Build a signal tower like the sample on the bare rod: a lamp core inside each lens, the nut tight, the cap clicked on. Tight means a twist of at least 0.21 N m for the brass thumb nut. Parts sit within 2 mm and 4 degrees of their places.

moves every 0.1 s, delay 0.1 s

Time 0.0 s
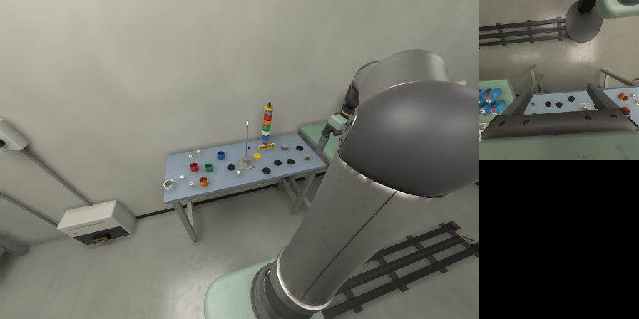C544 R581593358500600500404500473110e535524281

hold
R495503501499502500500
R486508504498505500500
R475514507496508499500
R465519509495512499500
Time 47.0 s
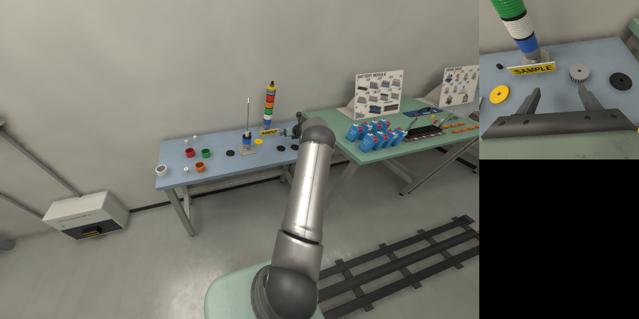C544 R576650468483565574598501521075e556575347

R512502505
hold
hold
hold
R491499494500498500500
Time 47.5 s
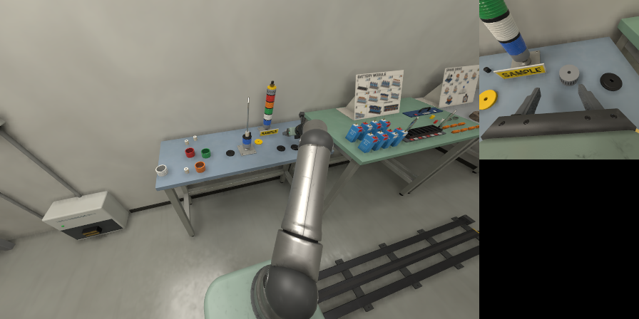C544 R580651470486564575598500518075e557580349

R481498487500496500500
R470497480500494500500
R462497474500491500500
R457496471500490500500
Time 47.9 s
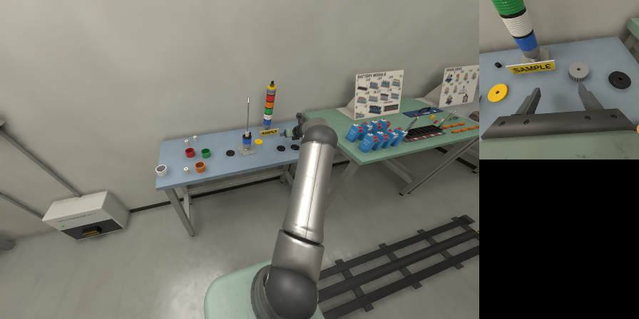C544 R573651465482564575597500524075e556573345

R455496470500489501500
R453497470500489501500
R454497470499489500500
R453497471499489500500
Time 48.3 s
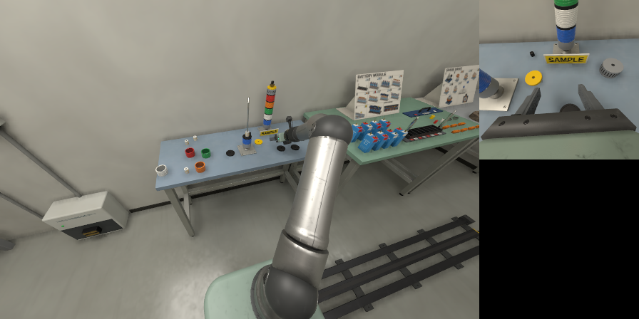C544 R553649452471564571592500538075e557561337

R453498471500489500500
R454498472500489500500
R452498473500489501500
R451499474500489501500
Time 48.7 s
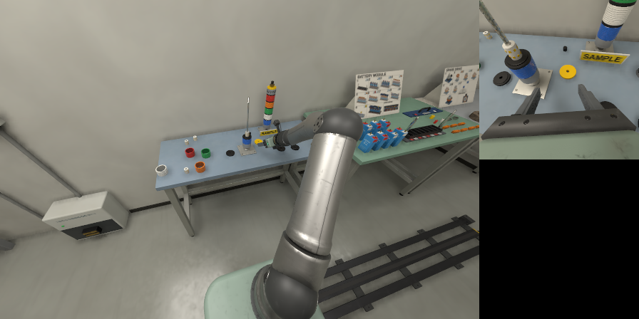C544 R533648440460564566585499553075e555554331

R452499474500489500500
R451500476499488500500
R451499477499488500500
R450500477500489500500
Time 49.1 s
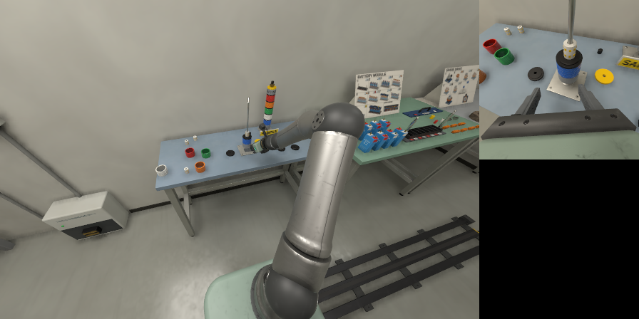C544 R511648429449564558575500566075e551550328

R449500478500489501500
R450501480500489501500
R449501480500489500500
R449501481500489500500
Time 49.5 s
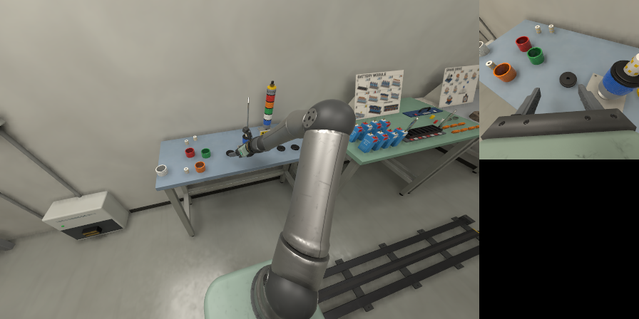C544 R489648419440563549563500578075e546548329

R449501483500488500500
R449502484500489500500
R448502484500489500500
R448502485500489500500
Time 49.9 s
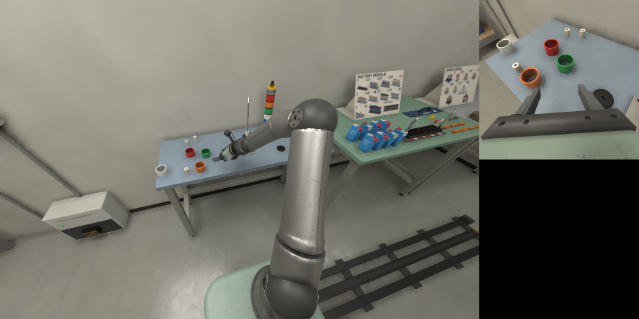C544 R466648411433564538549500587075e538549332

R448502487500489500500
R448502488500489500500
R449502488500489500500
R448502488500489500500
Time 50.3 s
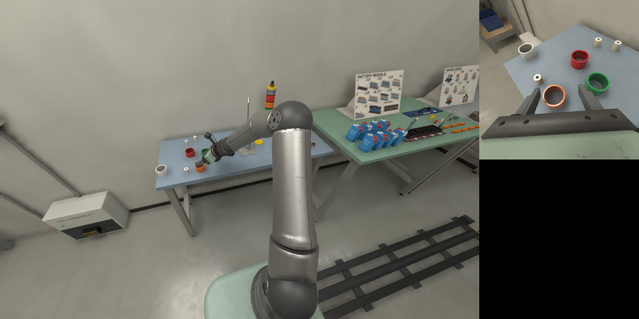C544 R443649406427564526533500594075e526552336

R448502489500489500500
R448503490500489500500
R449503490500489500500
R450502491500489500500
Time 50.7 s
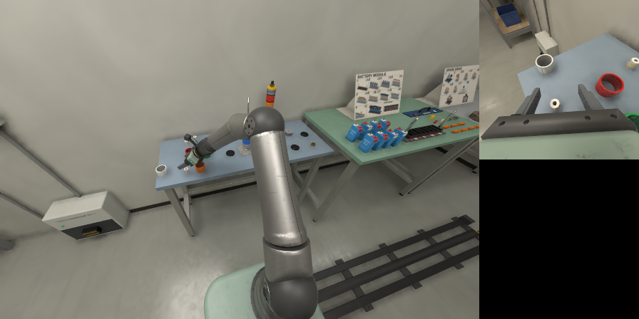C544 R420650401424564513517500599075e512558339

R454502492500490500500
R464502493500492500500
R475501495500495500500
R488500498500498500500
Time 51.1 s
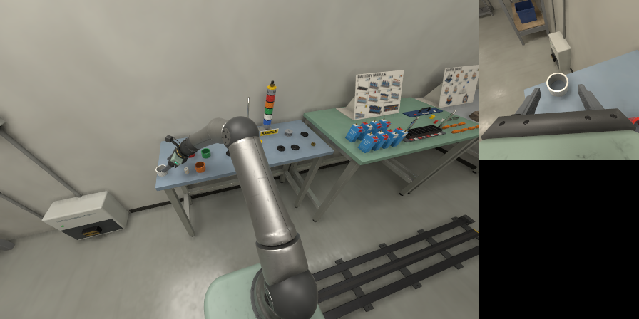C544 R401651397423564501501500600075e498565341

R496500500
hold
hold
R497505500
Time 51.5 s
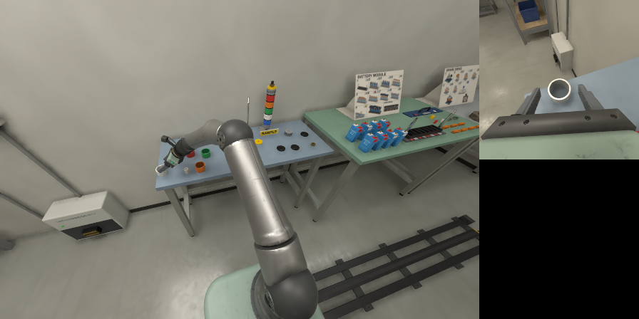C544 R397651397423564500499500600075e495567341

R494511500
R490518499
R490521499
R491518500
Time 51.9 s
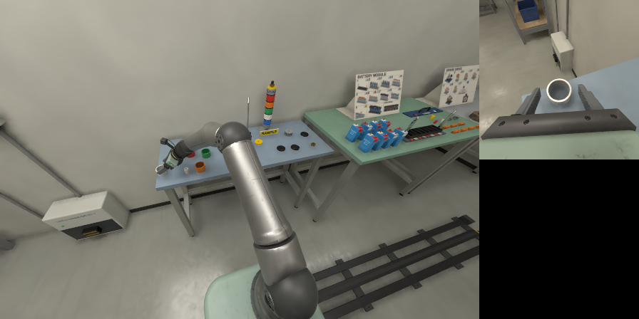C544 R395656397423564500499500600075e493570342

R493513500
R496507500
hold
R500499500
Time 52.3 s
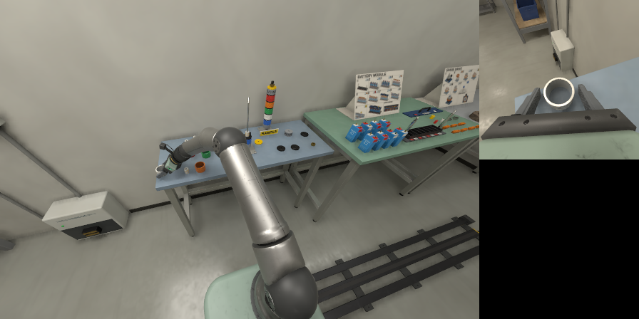C544 R392662397423564500499500600075e491575344

hold
R500500500500500500471
hold
hold
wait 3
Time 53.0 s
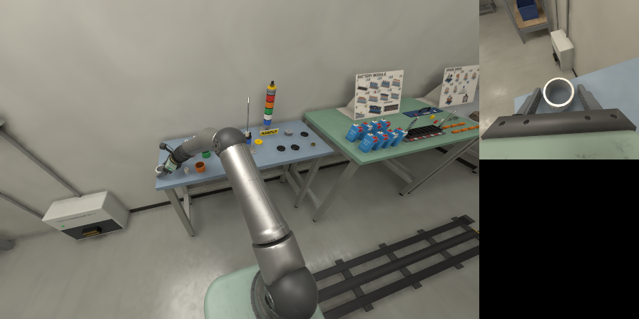C544 R392662397423564500499500600057e491575344

R501498500500500500490
R503490501500500500490
R508480503500501500490
R515474506500502500500
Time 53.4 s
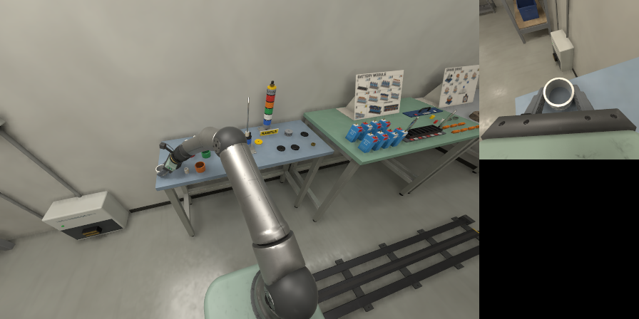C544 R392660397423564500500500600052e491574343

R520470509500503500500
R524470511500504500500
R525471511500504500500
R526471512500504500500
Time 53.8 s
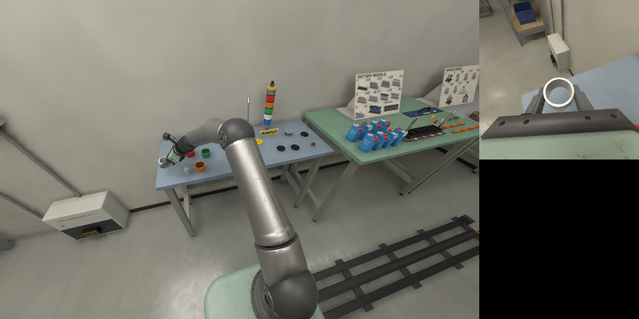C544 R401648400423564503504500600052e497564340

R527471511500503500500
R528471511500504500500
R528472512499504500500
R528472512500504500500
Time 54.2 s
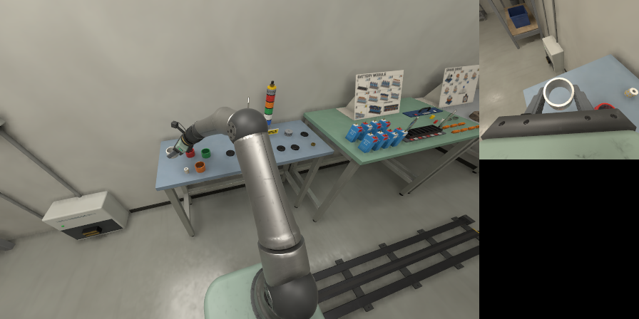C544 R412635405424564508510500599052e504556335

R529472513500504500500
R530472513500505500500
R530472513500505500500
R530472513500505500500
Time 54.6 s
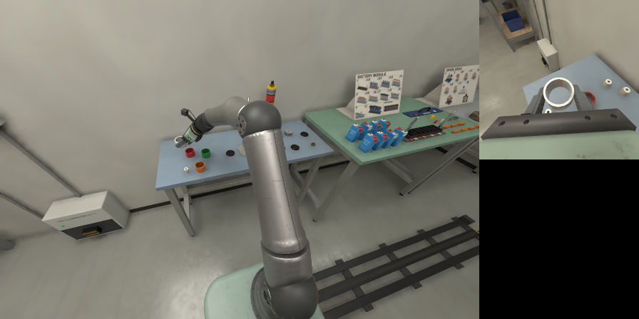C544 R425623411424564513517500599052e510549330

R531472513500505500500
R532472514500505500500
R532472514500505500500
R532472514500505500500
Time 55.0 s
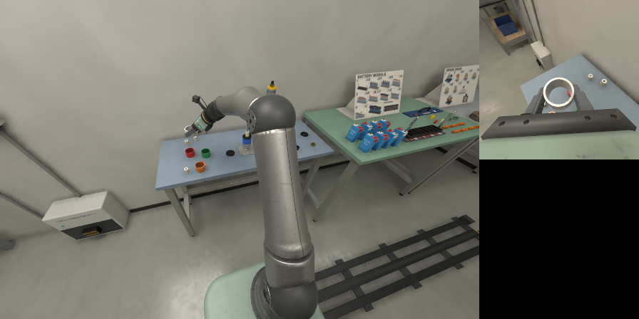C544 R441608417426564520526500597052e516543325

R533472514500505500500
R534471514500505500500
R535473514500506500500
R535472515500506500500
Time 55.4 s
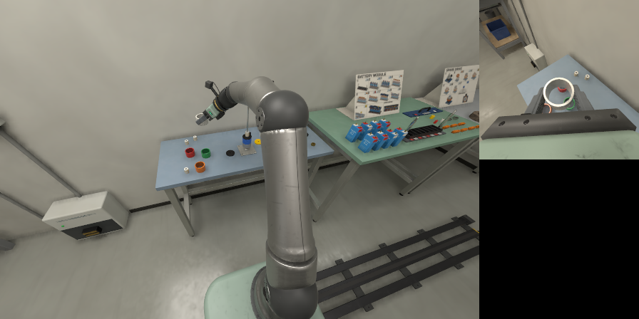C544 R454598423427564525532500595052e519541323

R535472516500506500500
R536474516500506500500
R538474516500506500500
R539474516500507500500
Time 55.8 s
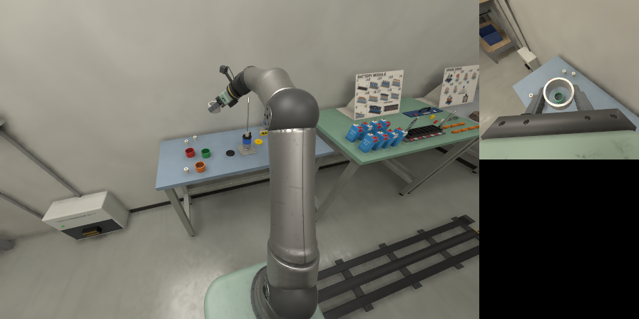C544 R470585429430564531541500591052e523540321

R539475517500508500500
R541477518500508500500
R543481520500508500500
R544488521500509500500
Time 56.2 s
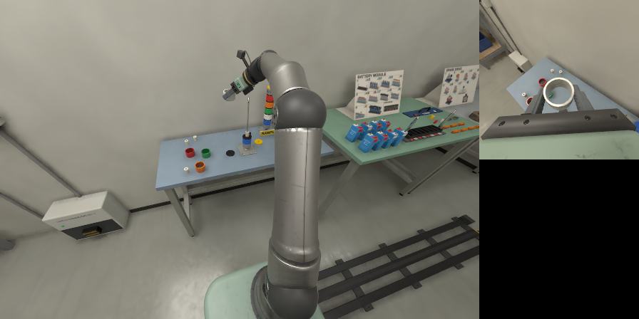C544 R487574437434564539551500586052e527542323

R543496521500510500500
R534503516500508500500
R523506511500506500500
R511504506
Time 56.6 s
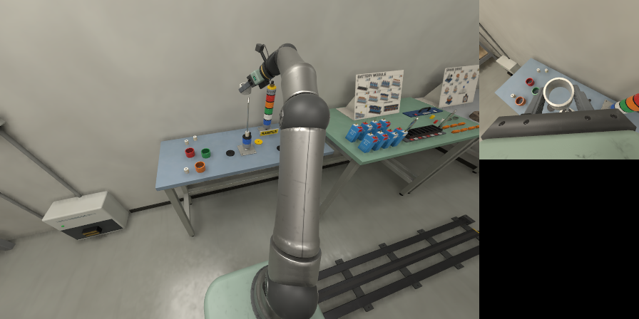C544 R505572445439564547562501579052e532545328

hold
hold
hold
hold
R500507500
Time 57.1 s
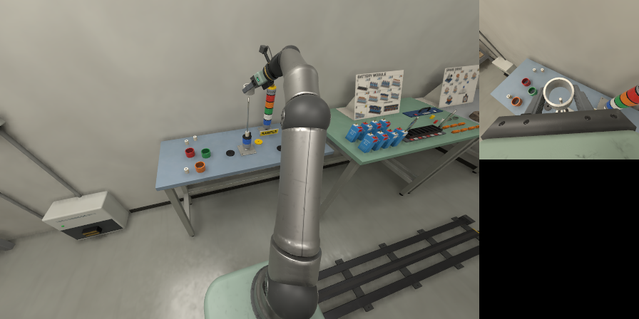C544 R508573446441564549564500577052e533546328

R500514500
R500514501
R500512500
R500518500
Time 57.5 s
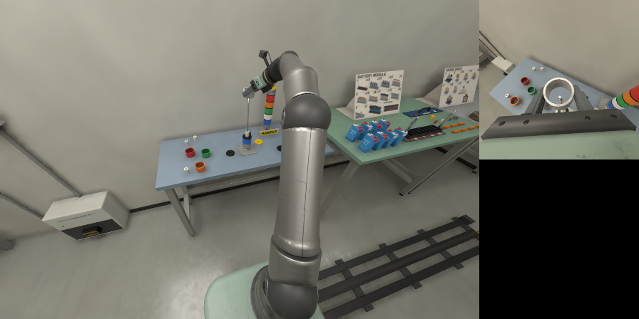C544 R508577446441564549564500577052e533546328

R500526500
R500536500
R500544500
R499549500
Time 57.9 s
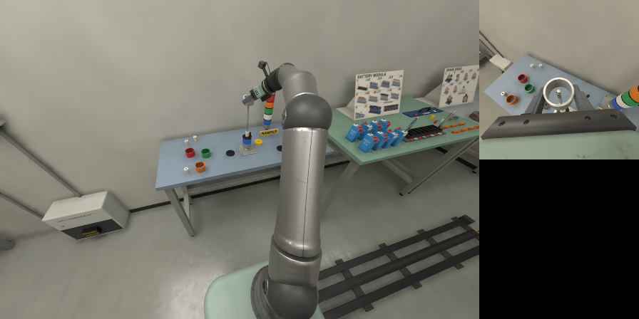C544 R508589446441564549564500577052e534546328

R500551500
R500550500
R500549500
R500549500e510512511
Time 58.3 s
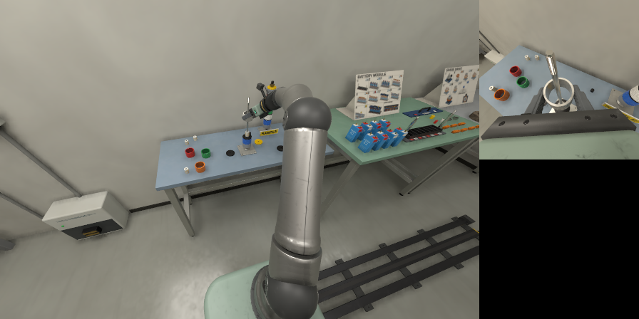C544 R508611447441564549564500577052e535549331

R500547500
R501539499
R500529499
R500518500
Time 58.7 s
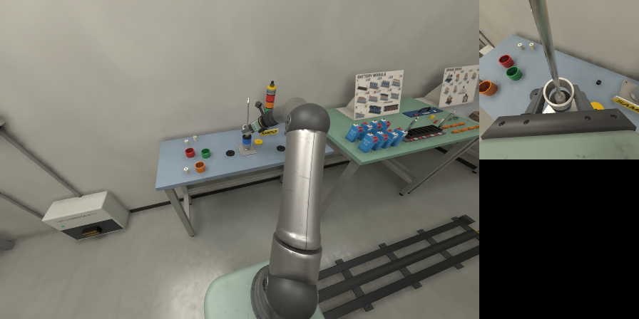C544 R508631446441564549564500577052e539554336

R500511500
R500504500
R500501500
hold
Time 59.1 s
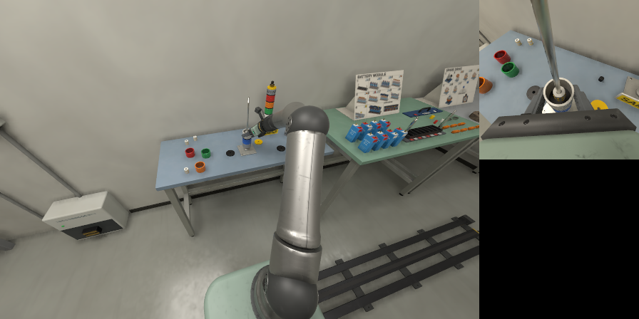C544 R508636447441564549564500577052e540556338

R500501500500500500500
hold
R500501500500500500522
hold
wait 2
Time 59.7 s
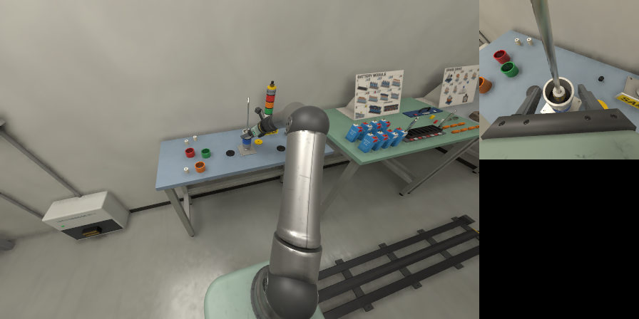C544 R508636446441564549564500577074e540556338

R501499499
R507497494
R515496488
R527496482
R537499480
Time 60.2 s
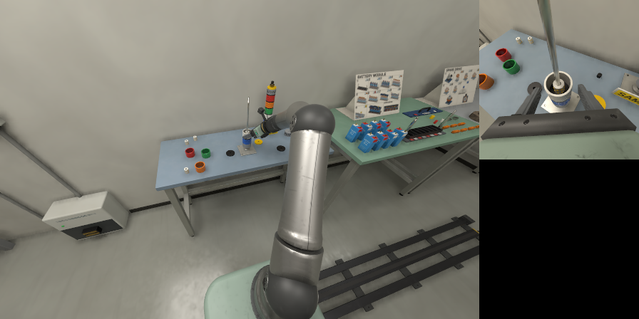C544 R513635443441564549564500577074e542554336

R545505485500501500500
R548510493
R550513500499502500500
R550514505499503500500
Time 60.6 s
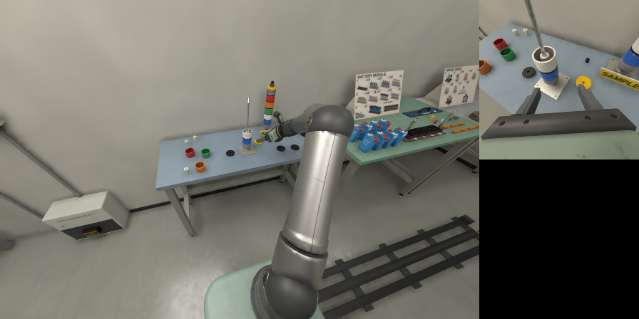C544 R532638437442564550565500576074e550553332

R549514509500504500500
R549513510500504500500
R550512510500504500500
R550512509500504500500
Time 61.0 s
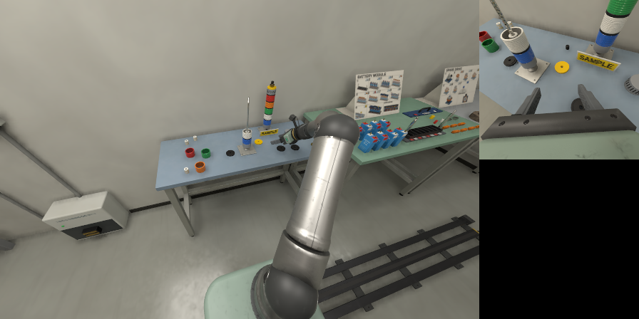C544 R554644441444565552569500573074e559561336

R550511509501504500500
R550511508501505500500
R548511507500505500500
R544510506500504500500
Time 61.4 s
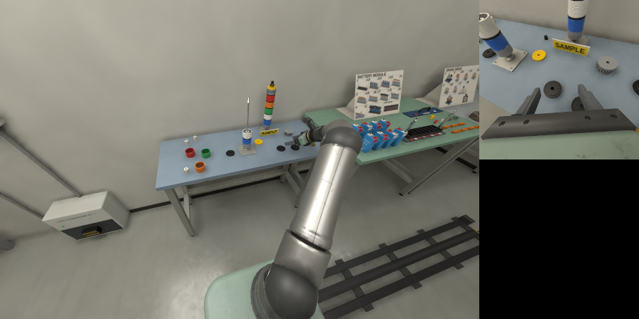C544 R576649445448564556573500568074e568571339

R536508504500503500500
R524505503500502500500
R511502502
hold
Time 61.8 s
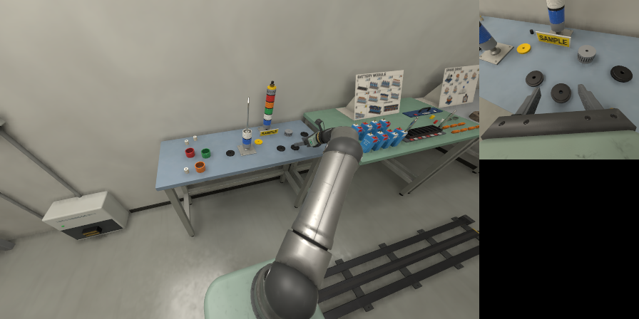C544 R590652446450564558576501565074e574581340

R500500500
hold
R500501500
R498506502
R495512504
R493519507
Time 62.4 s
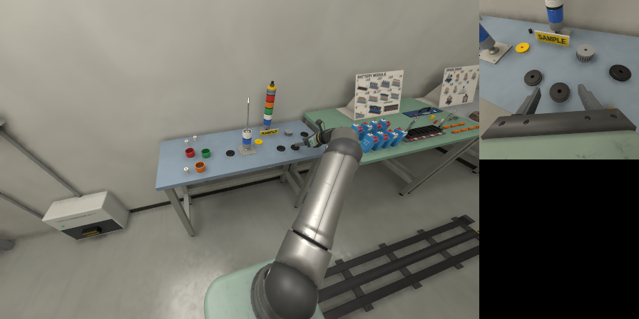C544 R590653446450564558576500565074e575582341

R492522508
R494519507
R496514505501501500500
R498507502
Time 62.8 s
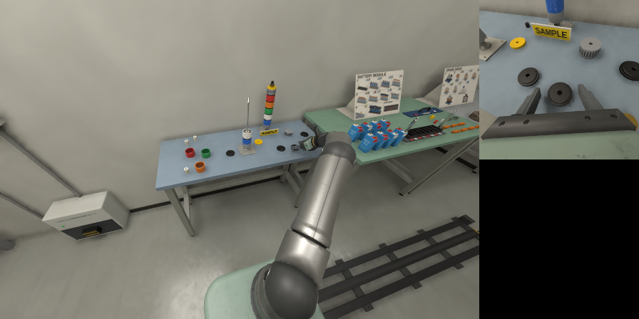C544 R587661449450564558576501565074e574588343

hold
R500500500
hold
R500500500
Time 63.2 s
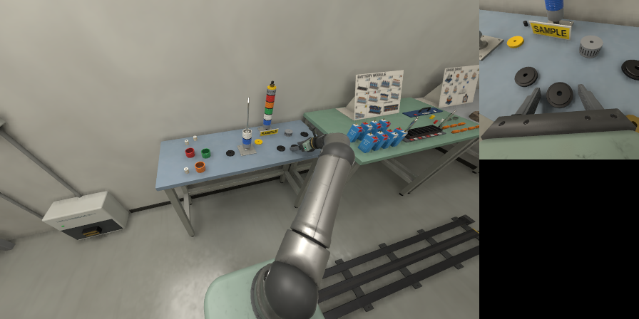C544 R586663450450564559576500565074e574589344

hold
hold
R500499500
hold
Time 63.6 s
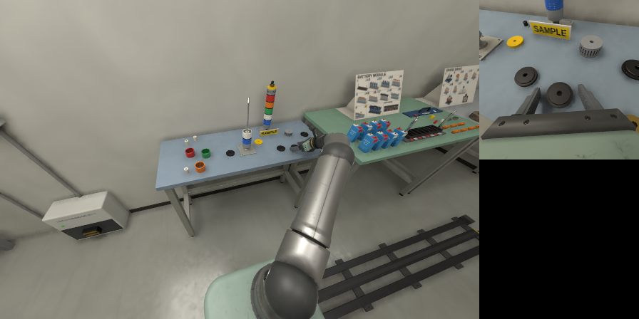C544 R586663450450564559576500565074e574589344

hold
hold
R500500500500500500472
hold
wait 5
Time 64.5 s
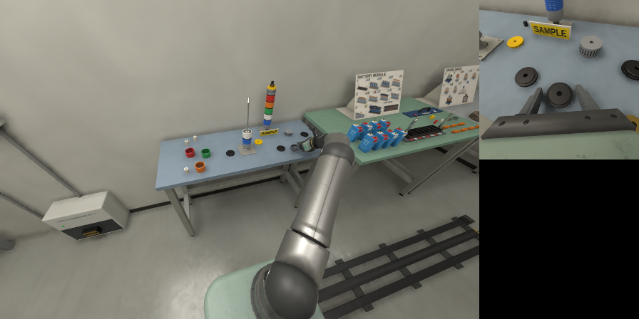C544 R586663450450564559576500565052e574588344

hold
R500495500500500500490
R499485500500500500490
R495474500500500500490
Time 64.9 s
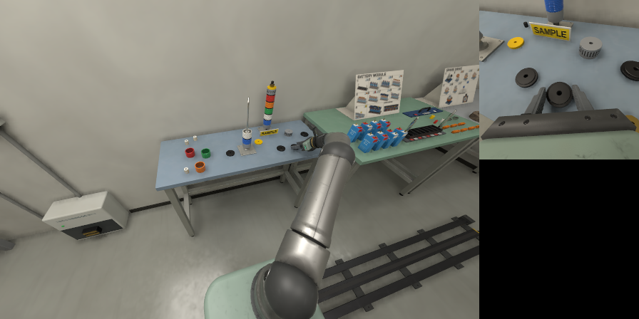C544 R586661450450564559576500565052e574588344

R491467500
R487463500
R484463499
R482464500501499501500
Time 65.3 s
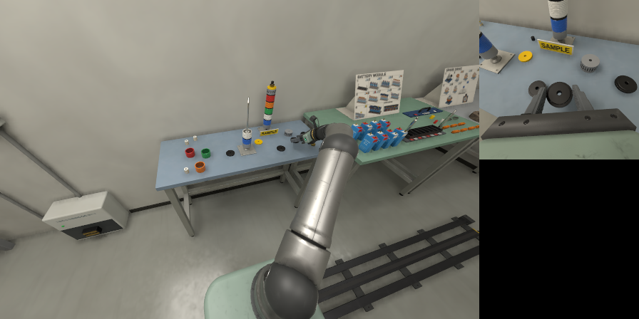C544 R582646450450564559576500564052e571579341

R481465500
R479465500
R477464500
R477465500501500501500
